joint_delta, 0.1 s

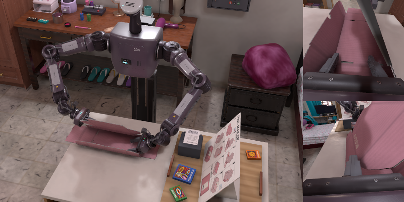R joints 73 63 -107 98 -4 46 -125, 471 -105 72, 5 97 -25, 100 -5 1, 0. L joints 83 48 -119 80 -11 47 -125, 537 112 17, 0 -87 -49, -100 0 0, 73. Torso joints 726. Base. Camera 1827 581 1450, -75 -20 -63, -27 96 1

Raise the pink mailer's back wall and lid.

R498459489441487542479501 L495492487498494478490500 T499 B500500500
